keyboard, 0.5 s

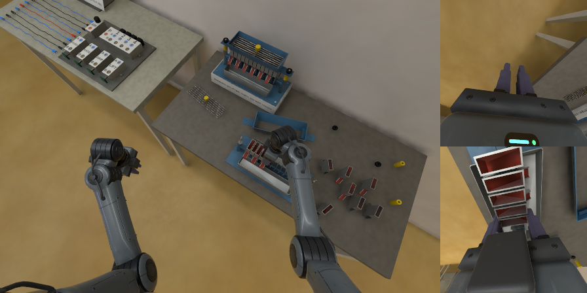R 216 829 274, 0 100 0, 55 0 83, 54. L -332 760 202, 0 100 0, 17 0 99, 17. Base. Camera 966, 0 93 36, 100 0 0

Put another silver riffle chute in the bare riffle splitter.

R> r3 z15
